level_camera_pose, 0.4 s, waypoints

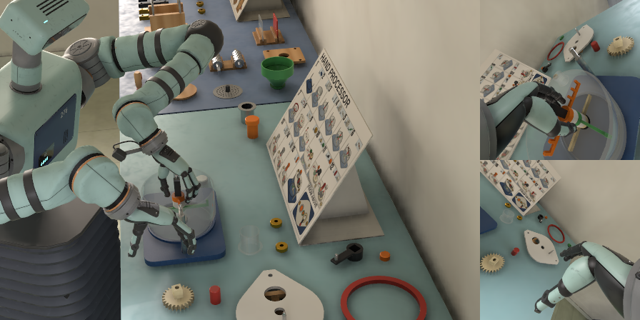R -170 852 1033, 0 100 0, 99 0 12, 81, tips 13 -10 103, 18 89 104, 3 89 105. L -175 989 1385, 0 100 -1, -93 0 36, 39, tips 13 -13 105, 20 -65 106, 5 -65 106. Base. Camera 1082, -2 55 84, 100 4 0
R458713508500600500599500512081t500500500i500500500m500500500 L456747596500600499407500536039t500500500i500500500m500500500 B500500500

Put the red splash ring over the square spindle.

R457713508500600501599500512081 L456745596501600500407501537041t500501500i500499500m500499500
